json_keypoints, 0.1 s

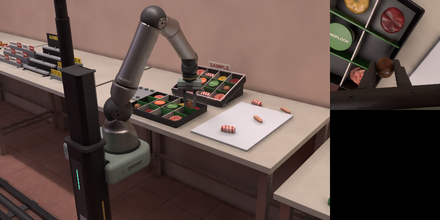R 458 -23 79, 0 -1 -100, 60 -80 0, 32. Base. Camera -831 -1109 762, 66 64 -39, 69 -72 -3
{"arm": {"points": [459.0, -22.4, 198.5, 442.7, -2.6, 78.4, 474.1, -44.2, 78.6]}, "base": [0.0, 0.0, 0.000]}

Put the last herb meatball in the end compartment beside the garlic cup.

{"arm": {"points": [453.6, -1.3, 191.5, 437.6, 19.0, 71.5, 469.5, -21.3, 71.5]}}
